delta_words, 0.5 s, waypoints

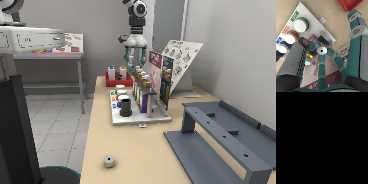R -6 152 828, 0 100 0, 100 0 5, 21, tips 0 -18 146, 88 -29 146, 11 15 146, -12 16 147, -89 -29 145. Base. Camera 299, 1 33 94, 100 -3 0

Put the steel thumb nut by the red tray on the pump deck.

R down 11 close 15t500509495i500500500m497495497r505492495l500500500 B500500500
